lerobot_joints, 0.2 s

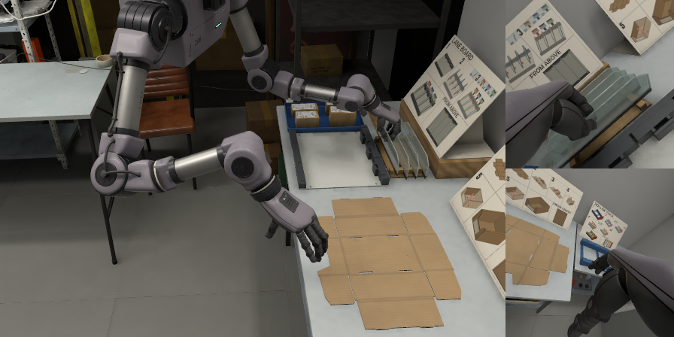R joints -2 40 120 31 -75 19, 468 -406 270, 0 0 -100, 100 0 0, 96, tips 15 -12 123, 26 105 124, 5 106 125, -16 106 122, -40 102 103. L joints 11 8 76 -5 -47 20, 557 370 80, 8 2 -100, -95 -29 -8, 0, tips 15 -43 123, 21 -55 125, 5 -54 125, -11 -52 122, -29 -51 110. Torso joints 612. Base. Camera 685 -1134 1016, -32 74 -59, 93 38 -2
{"right_j1.pos": -2.1, "right_j2.pos": 40.2, "right_j3.pos": 120.0, "right_j4.pos": 31.2, "right_j5.pos": -75.5, "right_j6.pos": 19.4, "right_grip.pos": 100, "right_thumb_x.pos": 15.0, "right_thumb_y.pos": -12.0, "right_thumb_z.pos": 123.1, "right_index_x.pos": 25.9, "right_index_y.pos": 105.4, "right_index_z.pos": 124.4, "right_middle_x.pos": 5.0, "right_middle_y.pos": 106.3, "right_middle_z.pos": 125.3, "right_ring_x.pos": -16.1, "right_ring_y.pos": 106.2, "right_ring_z.pos": 121.7, "right_little_x.pos": -39.7, "right_little_y.pos": 102.0, "right_little_z.pos": 103.2, "left_j1.pos": 10.7, "left_j2.pos": 8.4, "left_j3.pos": 75.8, "left_j4.pos": -5.1, "left_j5.pos": -46.7, "left_j6.pos": 20.2, "left_grip.pos": 0, "left_thumb_x.pos": 15.0, "left_thumb_y.pos": -43.0, "left_thumb_z.pos": 123.1, "left_index_x.pos": 21.1, "left_index_y.pos": -55.1, "left_index_z.pos": 125.0, "left_middle_x.pos": 5.0, "left_middle_y.pos": -53.7, "left_middle_z.pos": 124.9, "left_ring_x.pos": -11.2, "left_ring_y.pos": -51.7, "left_ring_z.pos": 121.8, "left_little_x.pos": -28.9, "left_little_y.pos": -51.2, "left_little_z.pos": 109.5, "t1.pos": 611.5, "forward.pos": 0.0, "left.pos": 0.0, "turn_left.pos": 0.0}

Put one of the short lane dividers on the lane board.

{"right_j1.pos": -2.1, "right_j2.pos": 40.2, "right_j3.pos": 120.0, "right_j4.pos": 31.1, "right_j5.pos": -75.5, "right_j6.pos": 19.4, "right_grip.pos": 100, "right_thumb_x.pos": 15.0, "right_thumb_y.pos": -12.0, "right_thumb_z.pos": 123.1, "right_index_x.pos": 25.9, "right_index_y.pos": 105.4, "right_index_z.pos": 124.4, "right_middle_x.pos": 5.0, "right_middle_y.pos": 106.3, "right_middle_z.pos": 125.3, "right_ring_x.pos": -16.1, "right_ring_y.pos": 106.2, "right_ring_z.pos": 121.8, "right_little_x.pos": -39.7, "right_little_y.pos": 102.0, "right_little_z.pos": 103.2, "left_j1.pos": 9.3, "left_j2.pos": 8.9, "left_j3.pos": 83.9, "left_j4.pos": -4.3, "left_j5.pos": -53.6, "left_j6.pos": 19.7, "left_grip.pos": 0, "left_thumb_x.pos": 21.1, "left_thumb_y.pos": -80.6, "left_thumb_z.pos": 99.2, "left_index_x.pos": 19.1, "left_index_y.pos": -31.8, "left_index_z.pos": 112.9, "left_middle_x.pos": 5.0, "left_middle_y.pos": -41.7, "left_middle_z.pos": 118.8, "left_ring_x.pos": -10.2, "left_ring_y.pos": -44.8, "left_ring_z.pos": 118.7, "left_little_x.pos": -29.1, "left_little_y.pos": -51.6, "left_little_z.pos": 109.4, "t1.pos": 611.6, "forward.pos": -0.1, "left.pos": 0.0, "turn_left.pos": 0.0}
